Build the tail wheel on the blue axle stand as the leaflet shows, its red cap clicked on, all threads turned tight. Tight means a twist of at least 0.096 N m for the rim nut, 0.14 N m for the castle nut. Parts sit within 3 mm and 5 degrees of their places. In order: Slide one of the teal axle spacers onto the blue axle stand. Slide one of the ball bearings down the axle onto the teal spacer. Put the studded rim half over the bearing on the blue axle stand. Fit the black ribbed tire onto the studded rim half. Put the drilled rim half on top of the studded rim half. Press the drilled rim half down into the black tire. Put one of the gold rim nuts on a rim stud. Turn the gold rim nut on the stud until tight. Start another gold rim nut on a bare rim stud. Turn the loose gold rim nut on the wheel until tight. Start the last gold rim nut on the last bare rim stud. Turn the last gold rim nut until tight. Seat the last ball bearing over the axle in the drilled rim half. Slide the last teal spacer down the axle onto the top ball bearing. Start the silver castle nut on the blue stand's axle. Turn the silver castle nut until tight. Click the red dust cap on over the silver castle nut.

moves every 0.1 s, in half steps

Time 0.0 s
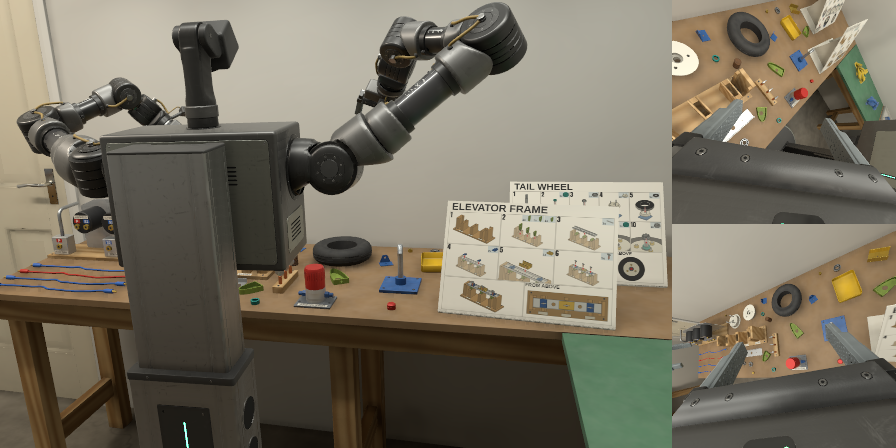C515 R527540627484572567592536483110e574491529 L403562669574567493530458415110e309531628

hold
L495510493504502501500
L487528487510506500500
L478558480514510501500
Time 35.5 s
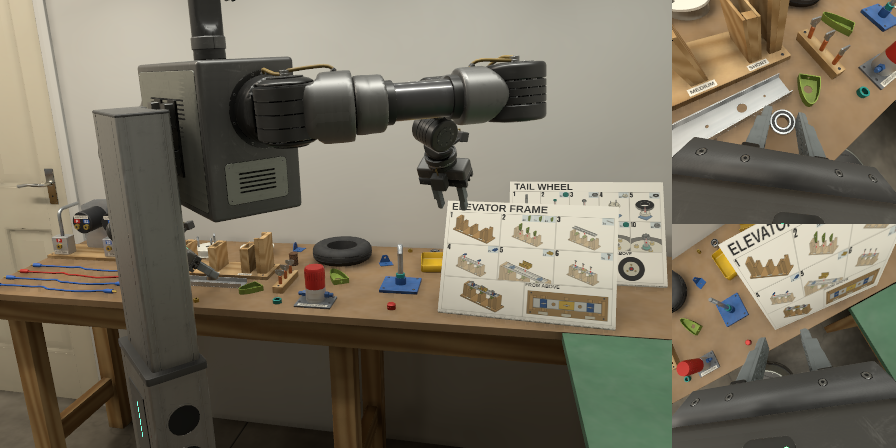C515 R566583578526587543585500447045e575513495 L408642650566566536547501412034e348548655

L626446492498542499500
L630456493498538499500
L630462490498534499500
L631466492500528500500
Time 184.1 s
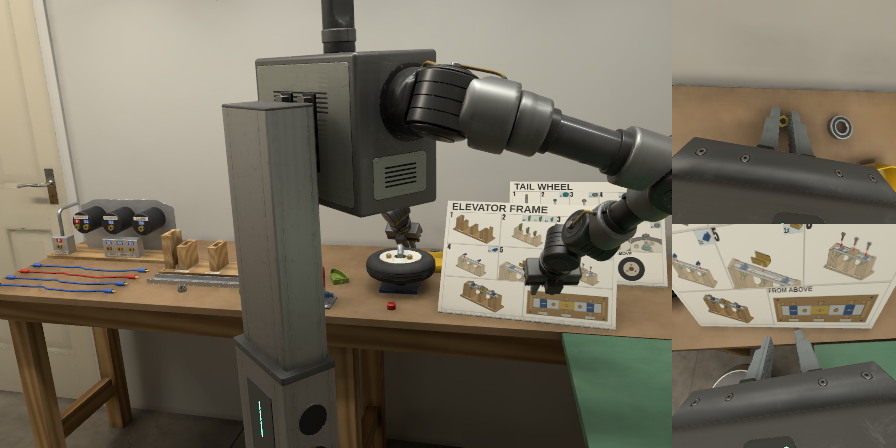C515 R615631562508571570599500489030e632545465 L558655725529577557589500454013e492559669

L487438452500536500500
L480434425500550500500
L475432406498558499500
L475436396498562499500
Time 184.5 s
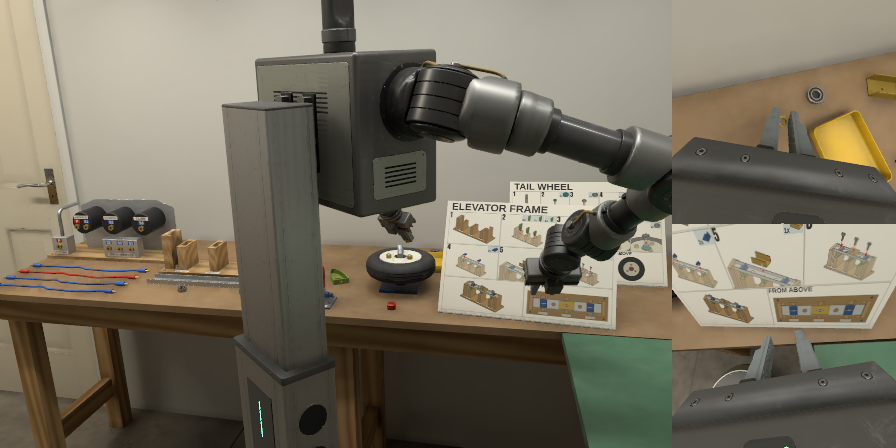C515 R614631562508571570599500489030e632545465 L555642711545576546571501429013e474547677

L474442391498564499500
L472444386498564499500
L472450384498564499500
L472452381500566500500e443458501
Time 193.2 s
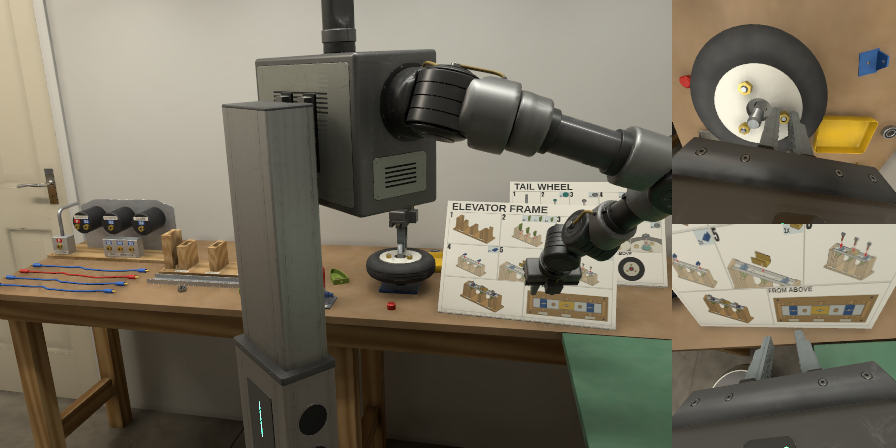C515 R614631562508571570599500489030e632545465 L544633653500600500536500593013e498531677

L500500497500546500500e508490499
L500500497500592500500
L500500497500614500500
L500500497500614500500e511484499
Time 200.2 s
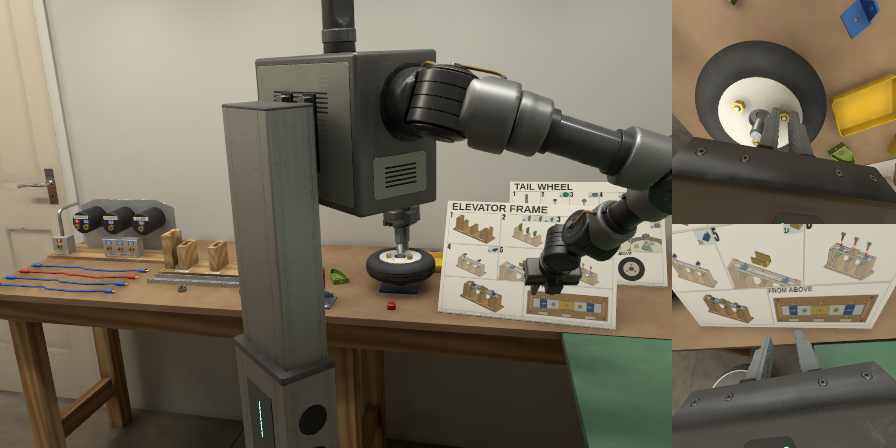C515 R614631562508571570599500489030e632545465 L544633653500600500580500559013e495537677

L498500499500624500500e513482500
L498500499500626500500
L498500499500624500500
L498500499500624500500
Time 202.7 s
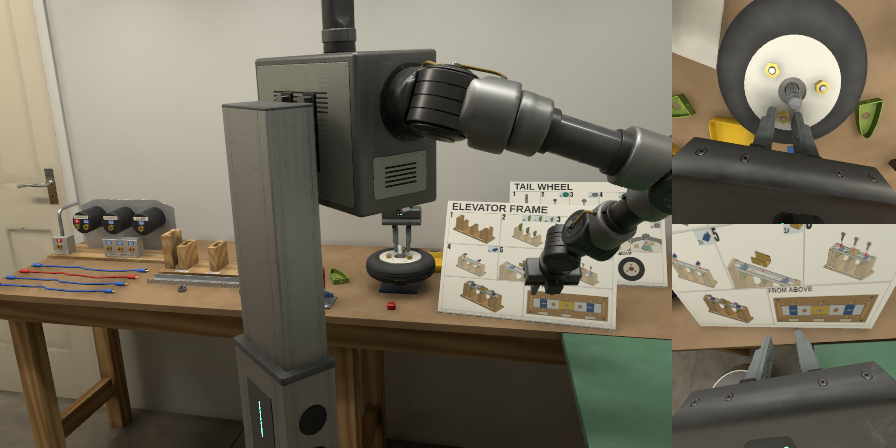C515 R614631562508571570599500489030e632545465 L543634653500600500402500520021e504524677

L500498500500492500500
L502498501500452500500
L500500500500406500500
L500500500500382500500
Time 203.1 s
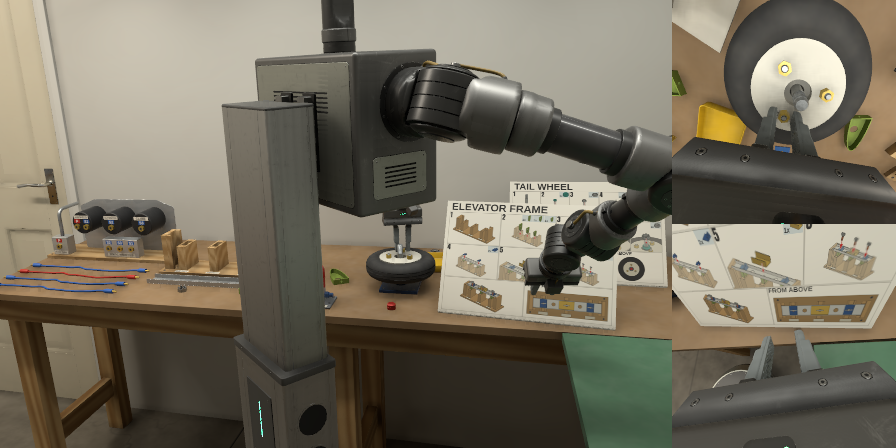C515 R614631562508571570599500489030e632545465 L544634653500600500401500487020e502525677

L500500500500376500500
L500500500500378500500e492514501
L500500500500378500500
L502498497501378498500
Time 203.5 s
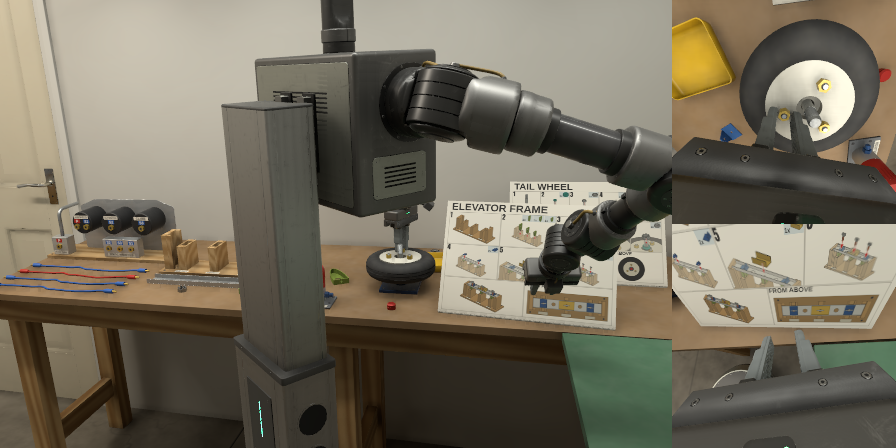C515 R614631562508571570599500489030e632545465 L543634654500600500446500416020e500529677

L500500497500376500500
L501500498500376500500
L500500500500376500500e492510501
L501502498500376500500
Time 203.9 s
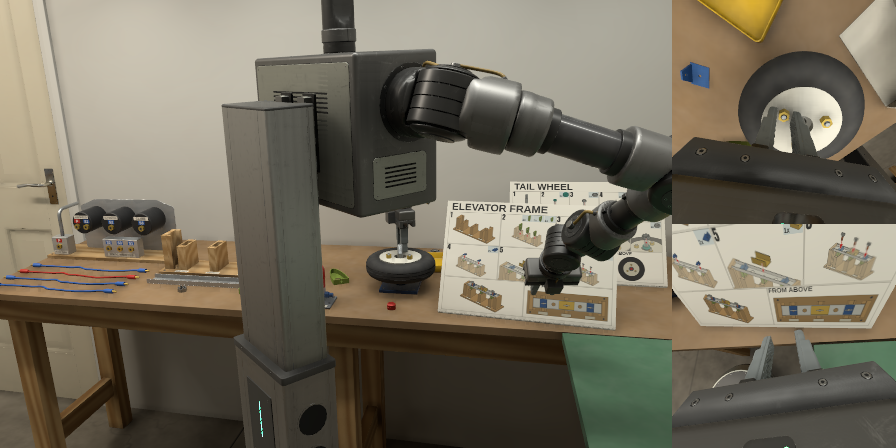C515 R614631562508571570599500489030e632545465 L543633653500600500530500405020e497532677

L500500500500378500500
L500500500500378500500
L500500500500376500500
L500500500500378500500
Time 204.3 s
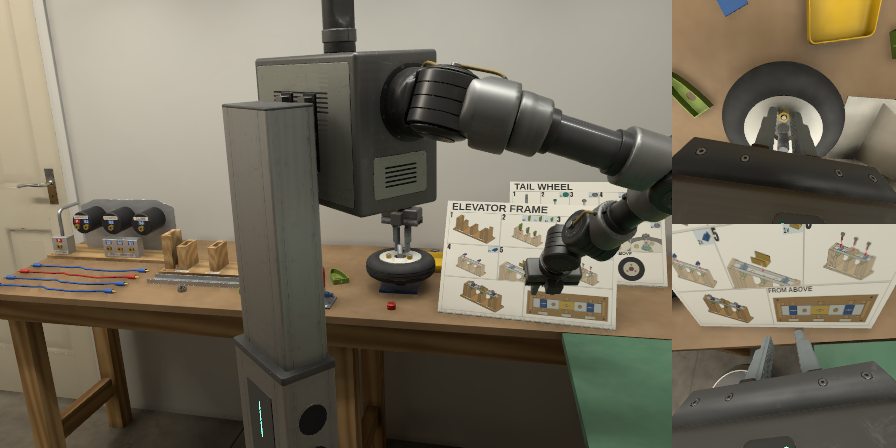C515 R615631562508571570599500489030e632545465 L544634653500600500592500461020e496536677

L500500500500376500500e496510499
L500500500500378500500
L500498500500378500500
L498500499500378500500
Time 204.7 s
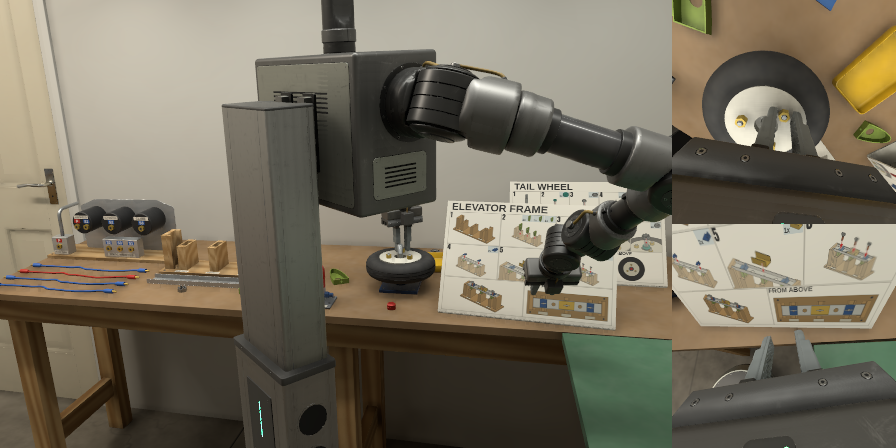C515 R614631562508571570599500489030e632545465 L544633653500600500589500545020e494538677

L500500500500376500500
L500500500500376500500e497510498
L502502497500376500500e503498500
L501500498500376500500e504492501
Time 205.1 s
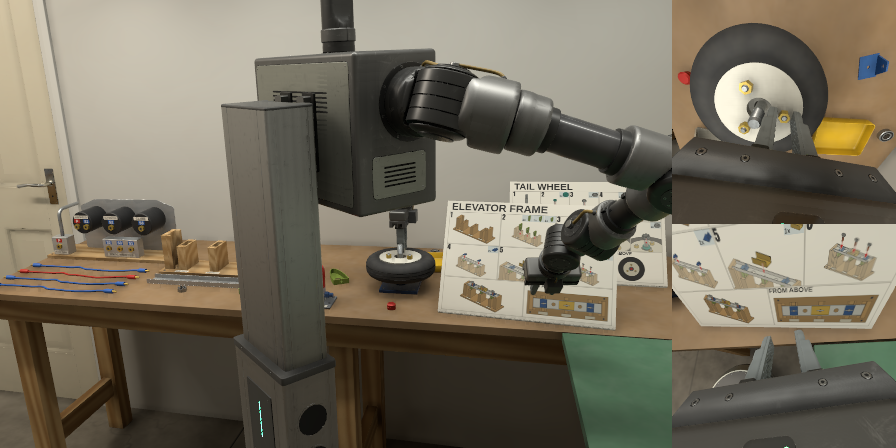C515 R614631562508571570599500489030e632545465 L543634653500600500521500598020e493540677

L501498498500386500480
L501498498498426499500
L500502500500470500500
hold
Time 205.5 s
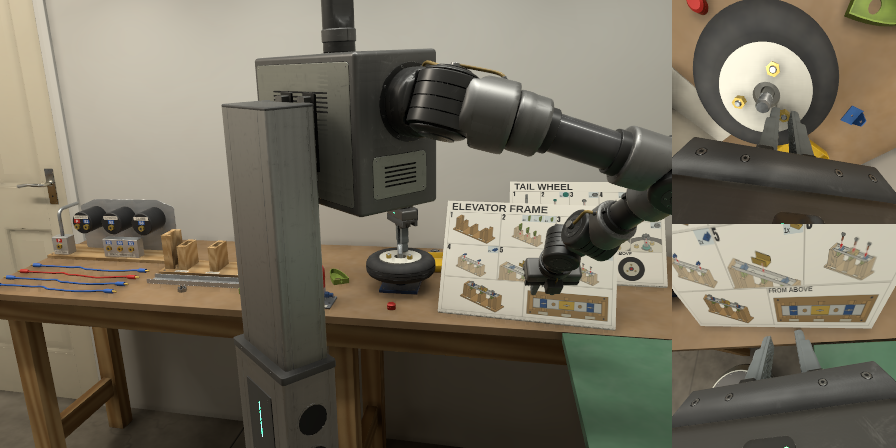C515 R614631562508571570599500489030e632545465 L544633653500600500467500595013e493541677

L498500499500508500500
L498500499500550500500
L498500499500594500500
L498500499500618500500e509484502
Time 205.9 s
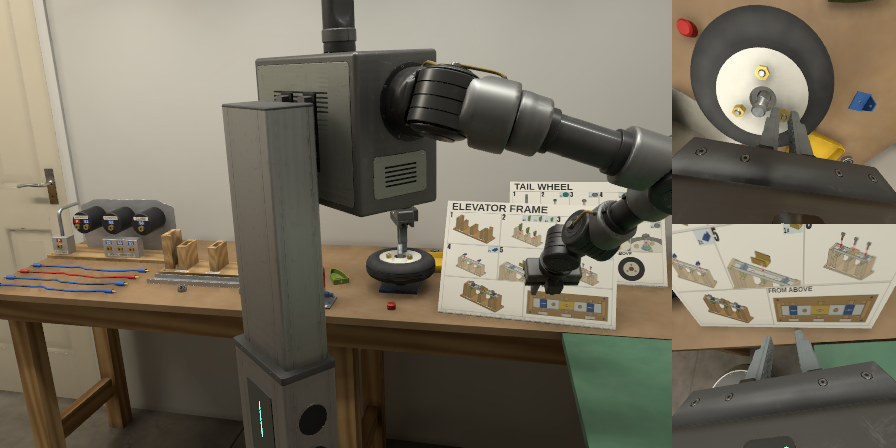C515 R614631562508571570599500489030e632545465 L544633653500600500499500600013e493540677

L498500499500622500500
L498500499502624501500
L498500499502626501500
L498502499500624503500e514480501
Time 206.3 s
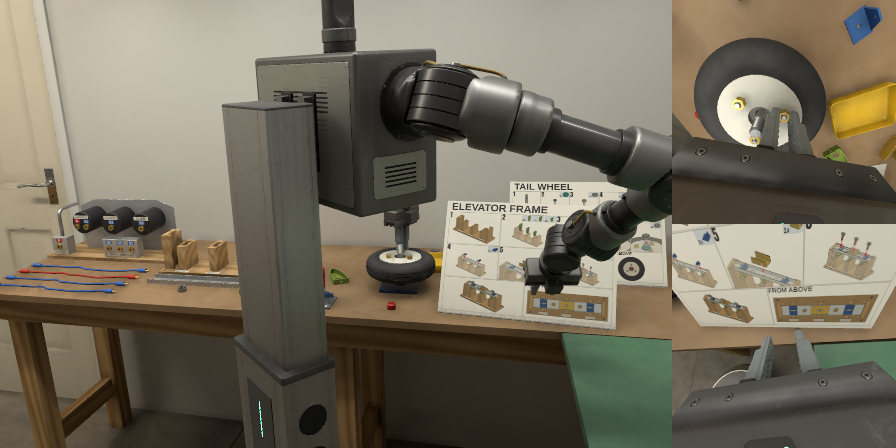C515 R615631562508571570599500489030e632545465 L544633653501600500576499565013e495537677

L498502499499624502500
L498500499500622500500
L498500499500624500500
L498502499500624500500
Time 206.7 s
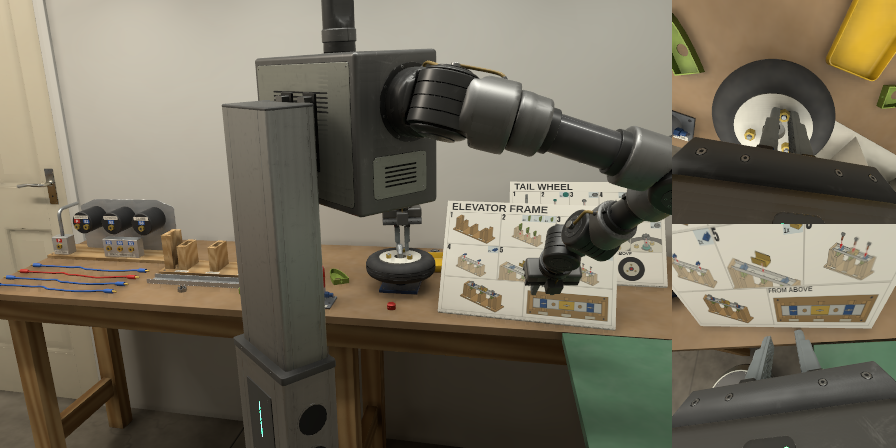C515 R614631562508571570599500489030e632545465 L544633653500600500599500484013e496534677

L498502499500624500500e513482500
L498500499502622501500
L498502499502622501500
L498502499500624500500
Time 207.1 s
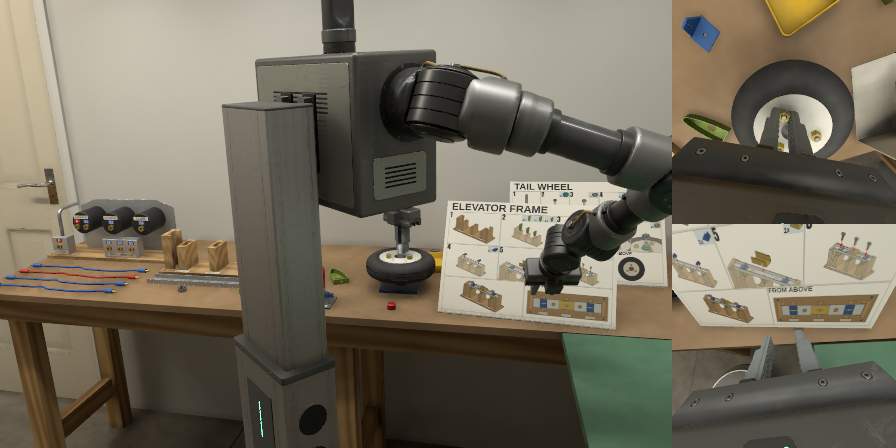C515 R614631562508571570599500489030e632545465 L544633653500600500551500414013e499530677

L498502499500624500500e514480498
L498500499500624500500
L498502499500624500500
L498502499502624501500
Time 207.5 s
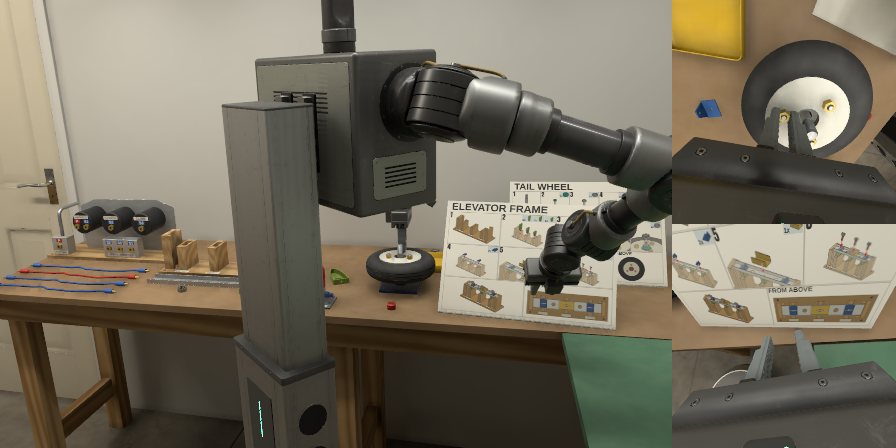C515 R614631562508571570599500489030e632545465 L544633653501600500467500406013e501526677

L498502499502624501500
L498502499500622500500e504500498
L498502499500622500500
L498502499500624500500
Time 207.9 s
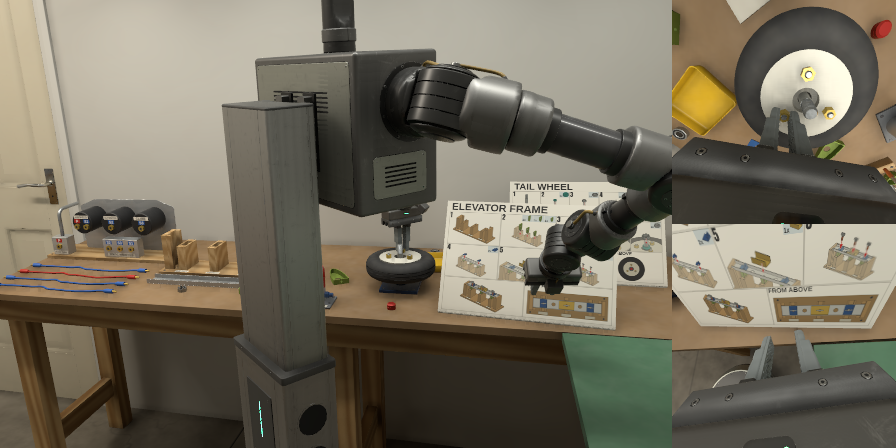C515 R614631562508571570599500489030e632545465 L544634653501600500406501465013e502525677

L498502499502616501500
L498500499502576501500
L498500499499530502500
L498500499499506502500
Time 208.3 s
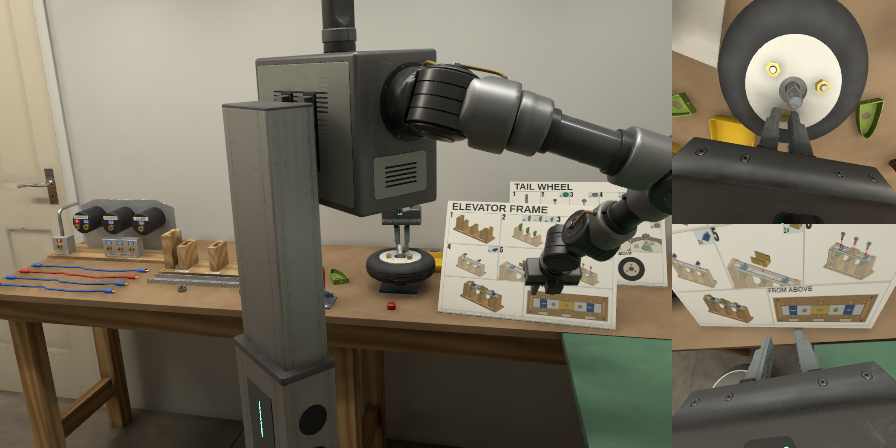C515 R615631562508571570599500489030e632545465 L544634653500600500402500520013e504523677

hold
hold
L498500499500498500510
L498500499500498500507
hold
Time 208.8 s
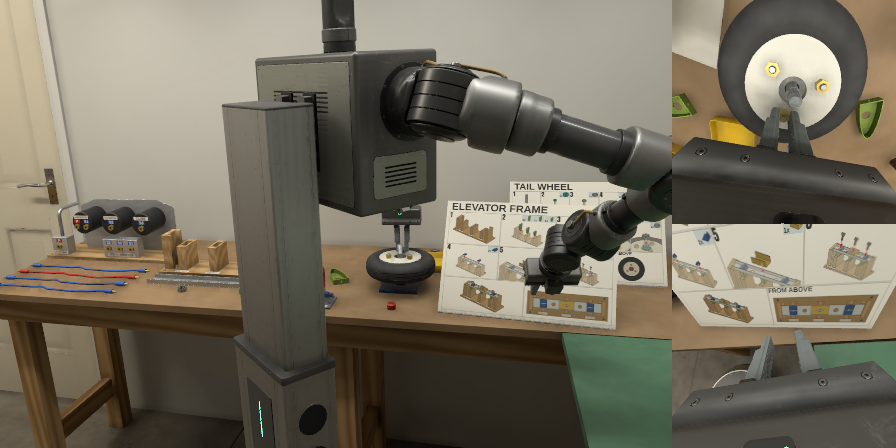C515 R615631562508571570599500489030e632545465 L543634653500600500402500520018e504523677

L500500500
L502500501500474500500
L502500501500428500500
L500500500500392500500
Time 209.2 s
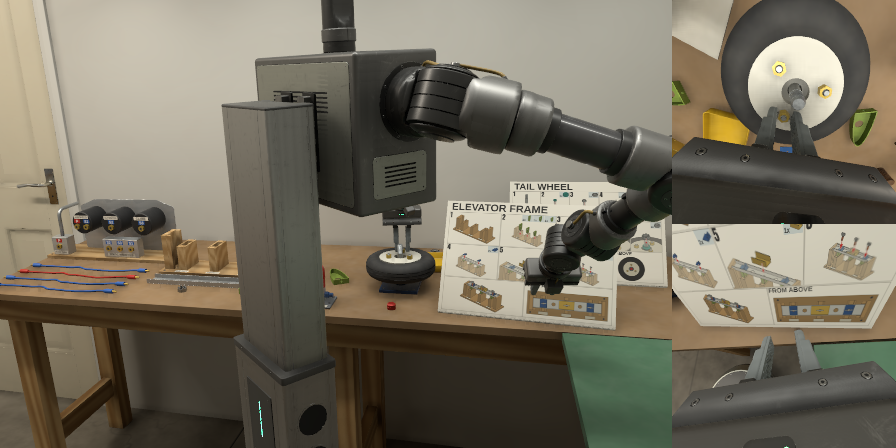C515 R614631562508571570599500489030e632545465 L544634653500600500400500498020e503524677

L498500499500378500500e492516501
L500500500500376500500
L500500500500378500500
L500500500500376500500
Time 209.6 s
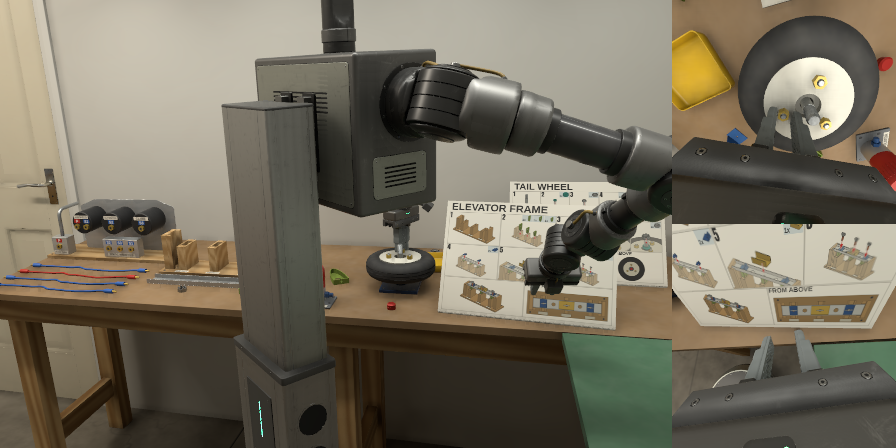C515 R614631562508571570599500489030e632545465 L543634654499600500437500422020e500528677

L507498495500378497500
L502500497500376500500e492512501
L501500498500376500500
L500500500500376500500
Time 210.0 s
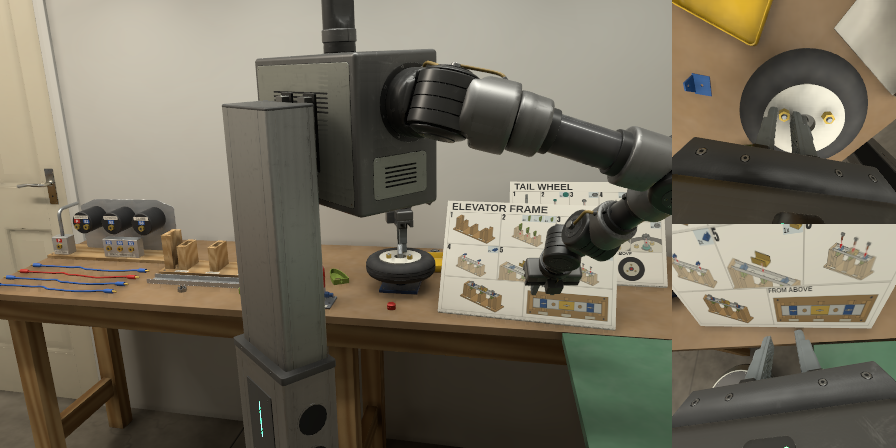C515 R614631562508571570599500489030e632545465 L543633653500600500519500402020e498531677

L500502500500378500500
L500500500500376500500
L500498500500376500500e493512499
L500500500500376500500
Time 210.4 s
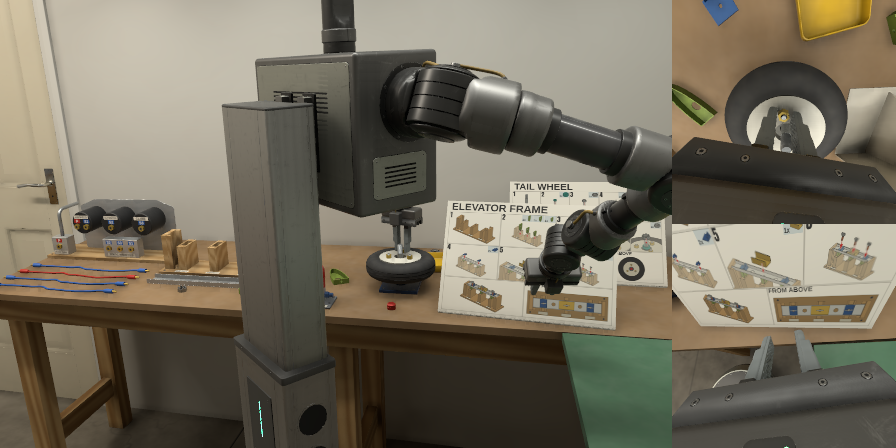C515 R614631562508571570599500489030e632545465 L543634653500600500587500451020e496535677

L500500500500376500500
L500500500500376500500
L500498500500376500500e497512498
L500500500500378500500
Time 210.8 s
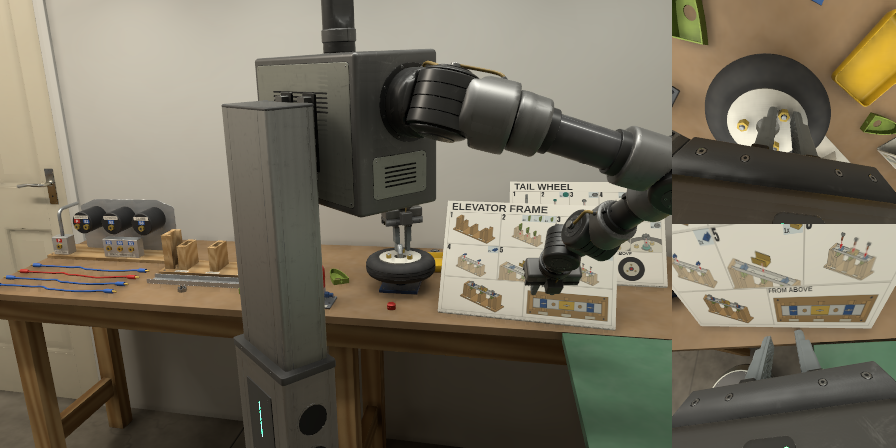C515 R614631562508571570599500489030e632545465 L543633653500600500593500536020e495538677

L500500500500378500500
L500500500500378500500
L501500498500376500500e496510499
L501500498500378500500
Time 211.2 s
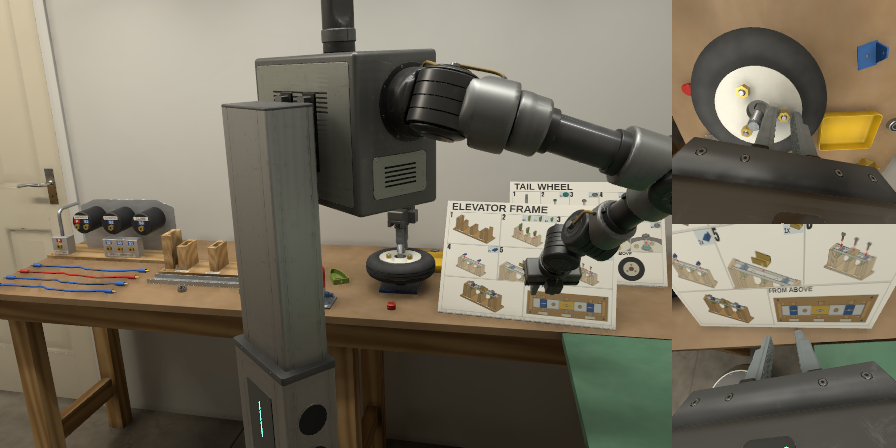C515 R614631562508571570599500489030e632545465 L543633653500600500533500594020e493540677

L501500498500378500500e502494501
L498500499500402500480
L501500498498448499500
hold
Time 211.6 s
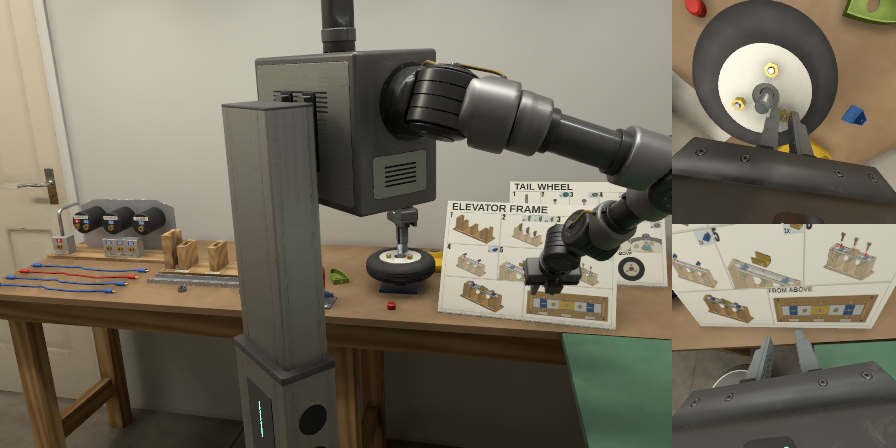C515 R614631562508571570599500489030e632545465 L543633653500600500469500595014e493540677

L501500498500498500500
L501500498500524500500
L500500500500570500500
L500500500500606500500e505484504
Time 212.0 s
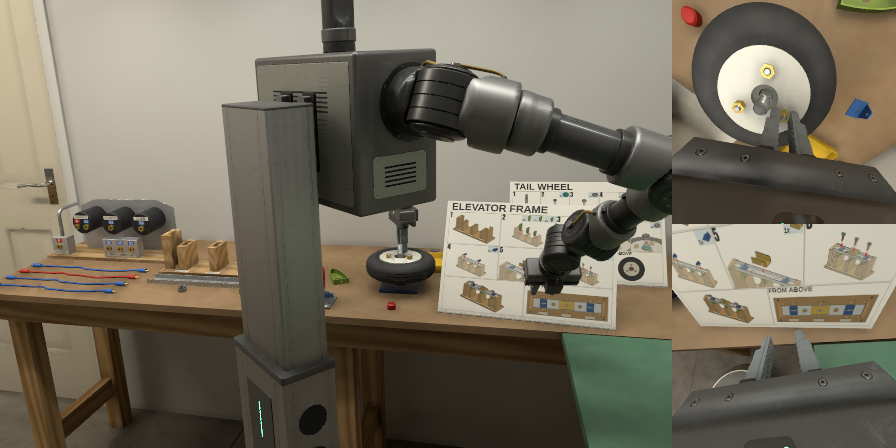C515 R614631562508571570599500489030e632545465 L544633653500600500488500599013e493540677

L498500499500618500500
L498500499500618500500
L498500499500618500500e509484502
L498500499500618500500
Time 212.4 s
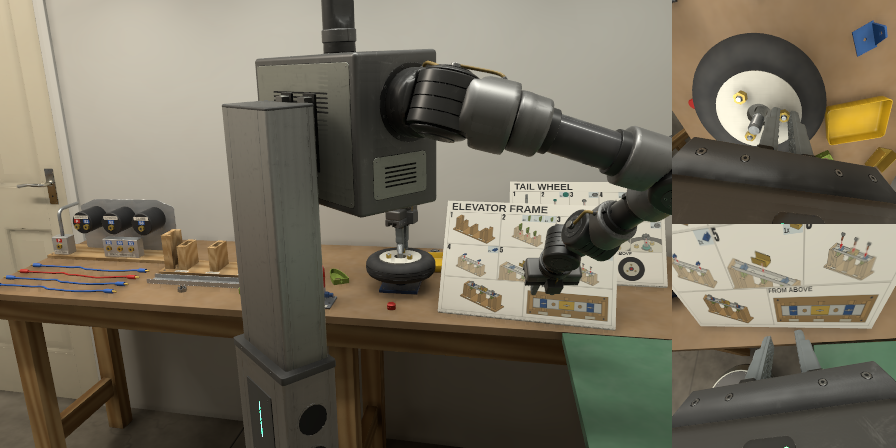C515 R614631562508571570599500489030e632545465 L544633653500600500566500575013e495537677

L500500497500618500500
L500500497500618500500
L498500499500618500500e510484500
L498500499500620500500
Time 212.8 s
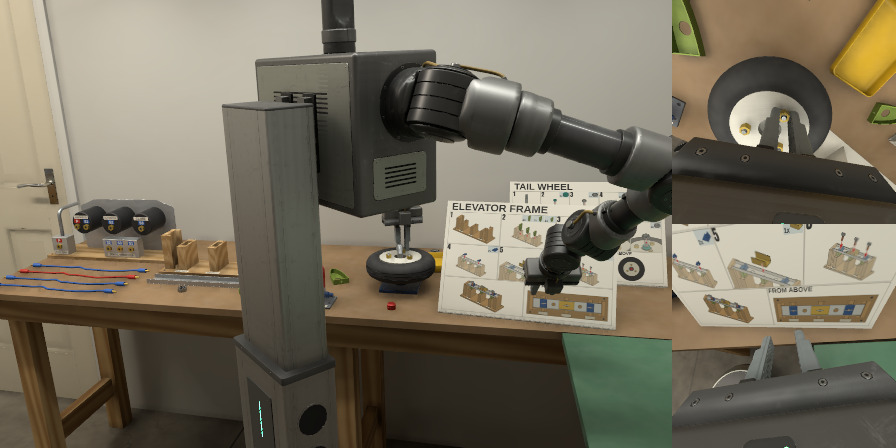C515 R614631562508571570599500489030e632545465 L544633653500600500600500503013e497534677

L498500499500620500500
L498500499500618500500
L498500499500618500500e514482498
L497500498500618500500
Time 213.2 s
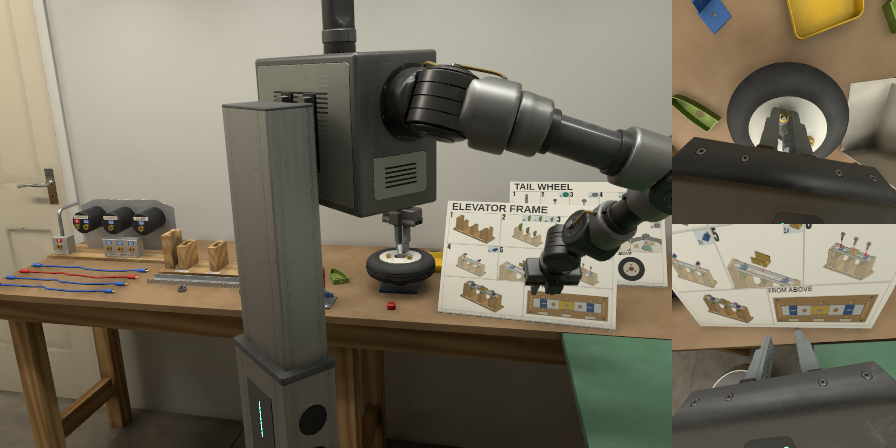C515 R614631562508571570599500489030e632545465 L544633653500600500568500427013e499531677

L497500498500618500500
L498500499500620500500
L498500499500618500500e515484497
L498500499500618500500
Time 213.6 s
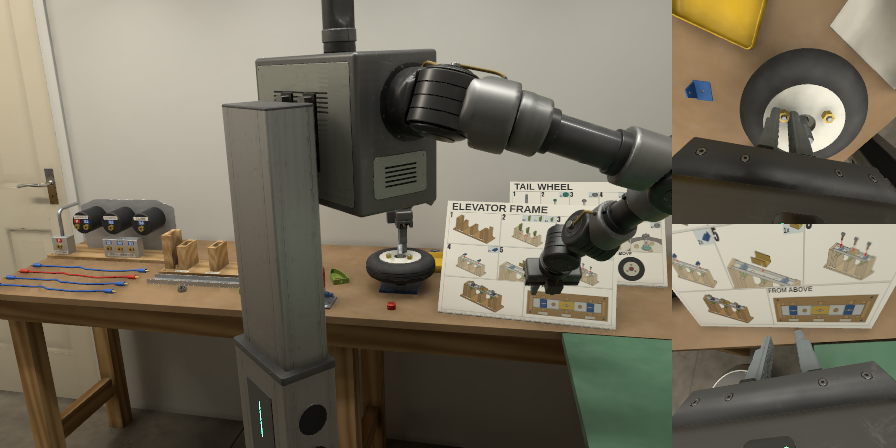C515 R614631562508571570599500489030e632545465 L544633653500600500492500400013e501527677

L498500499500618500500
L498500499500594500500
L497500500500552500500
hold
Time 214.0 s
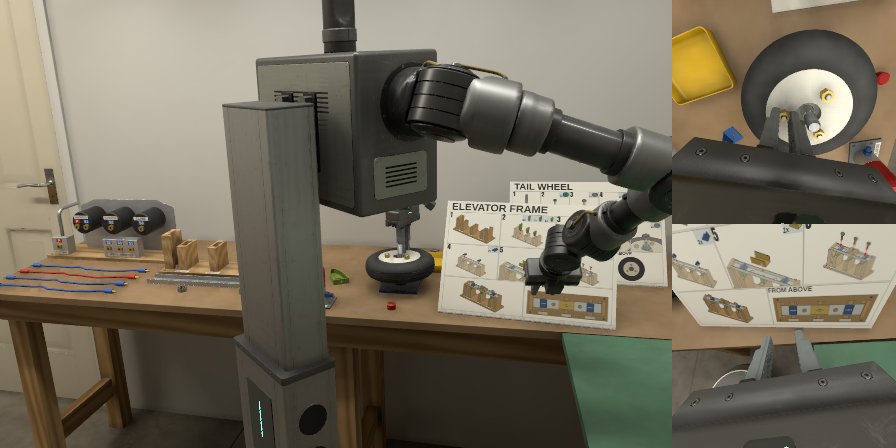C515 R615632562508571570599500489030e632545465 L545633653501600500435501424013e502525677

hold
hold
L490502503500482503500
L490502503500464503500
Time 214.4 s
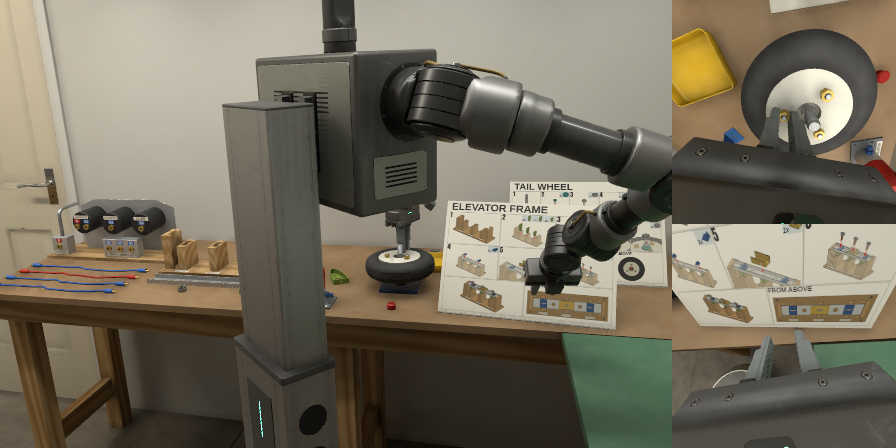C515 R615631562508571570599500489030e632545465 L544633653501600500437501422013e502525677

L492502504500456503500
L493502502500456500500
L497502500500472500500
L500500500500488500500
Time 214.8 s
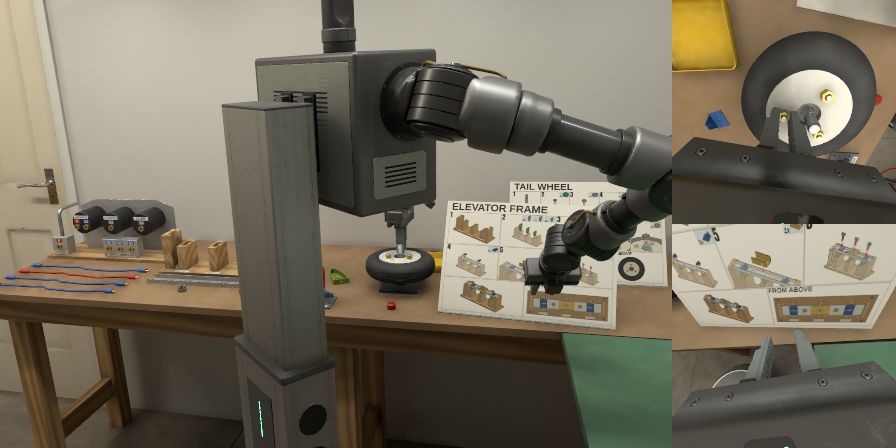C515 R614631562508571570599500489030e632545465 L543634654500600500460500408013e500526677

hold
hold
hold
L504500498500504500500
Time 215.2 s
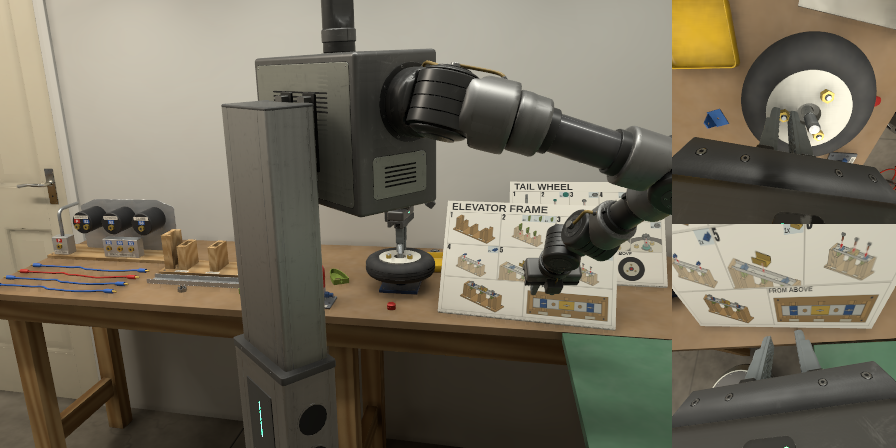C515 R614631562508571570599500489030e632545465 L543634654500600500461500408013e501527677

L506500499500506500500
L506500499500506500500
L504500498500502500510
L504500498501500498507
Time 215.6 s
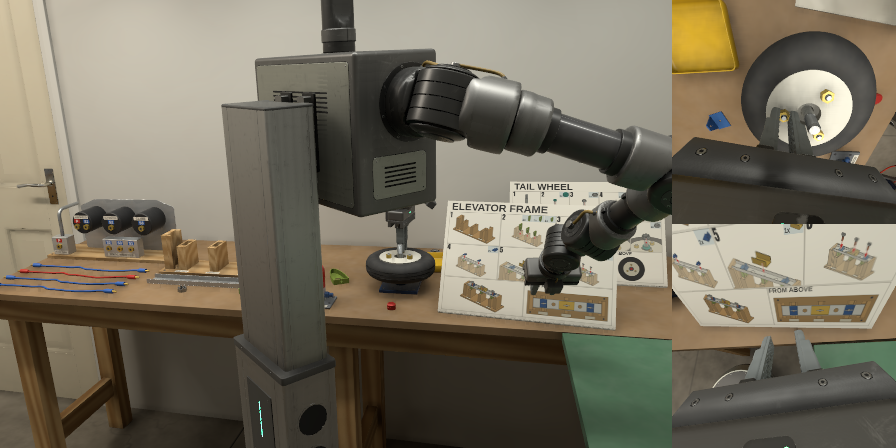C515 R614631562508571570599500489030e632545465 L543634654499600500457500410013e502526677

hold
hold
hold
hold
hold
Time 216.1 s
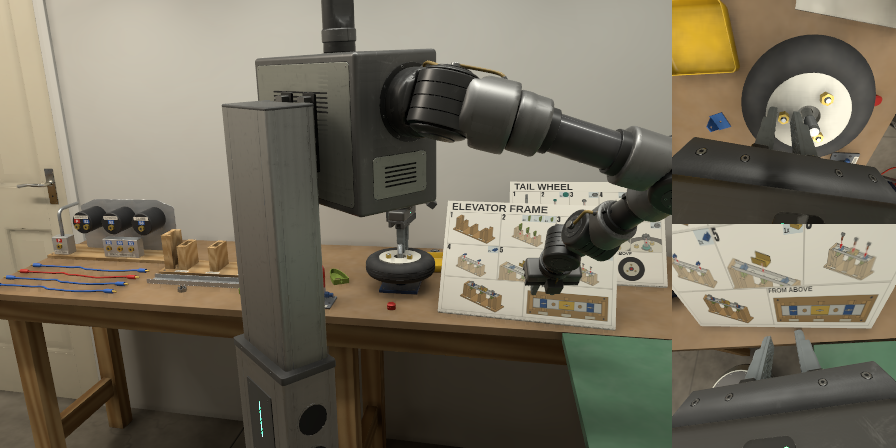C515 R614631562508571570599500489030e632545465 L544634653500600500458500409020e502526677

L500484500
L500466500
L500452500
L500450503498498499500
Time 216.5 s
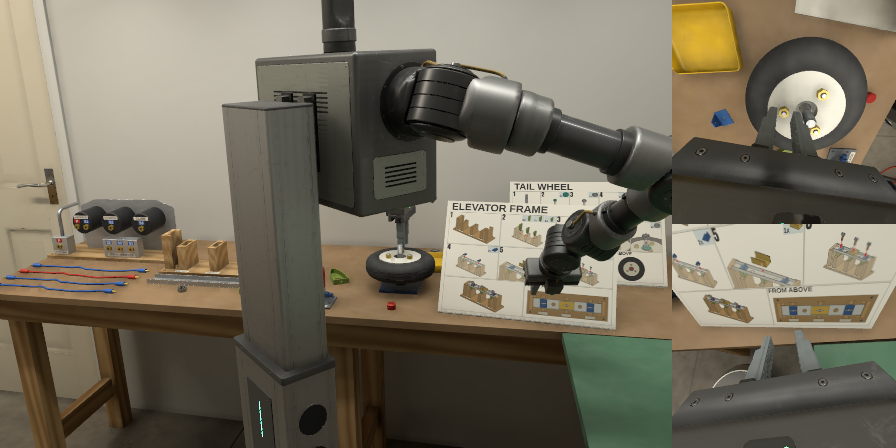C515 R615631562508571570599500489030e632545465 L544628653500600501458501409020e501523678

L509460520495482491500
L521474537492464481500
L531494555493450474500
L535510566494446469535
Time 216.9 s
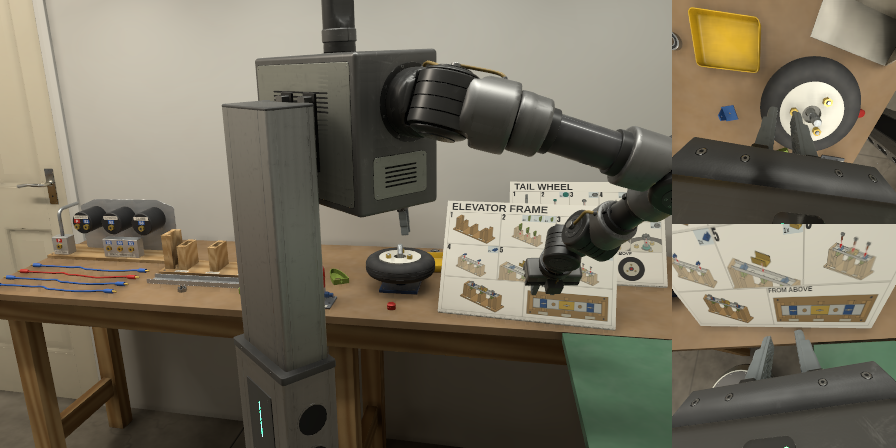C515 R614631562508571570599500489030e632545465 L548622660512599498478500402020e491521680

L539522574498442468500
L541526573500442467500
L541530573505442468500
L542534576508442468500
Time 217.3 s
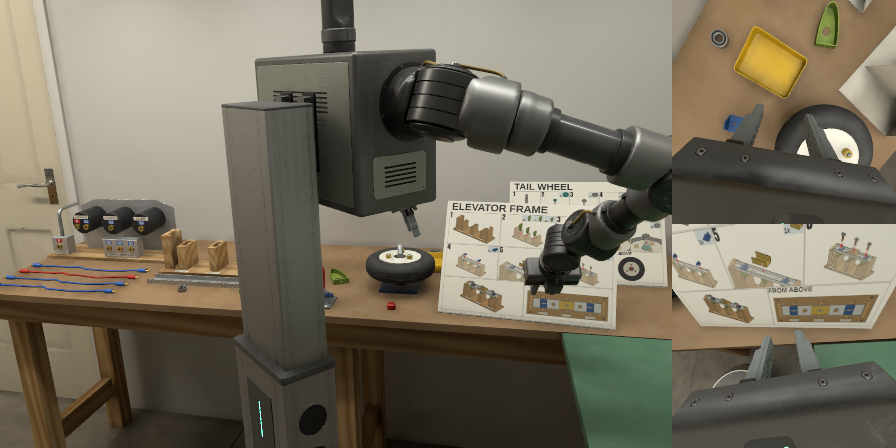C515 R614631562508571570599500489030e632545465 L556627675533594506519500402055e482528681

L542536576512442469500e495544493
L540538575515442468500e507546491
L540538572518442471500
L538538571520442472500
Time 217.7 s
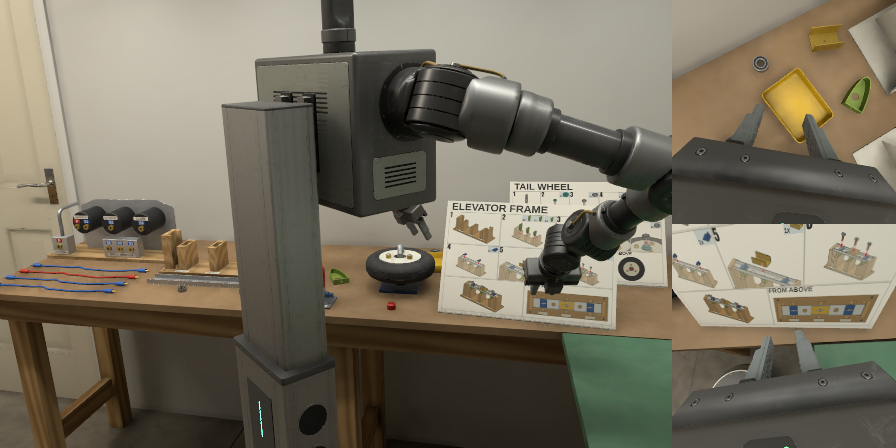C515 R614631562508571570599500489030e632545465 L564635691544584531557500418055e483538679

L539536567523442475500
L534536563526442477500
L529530551525450481500
L521524535520460488500
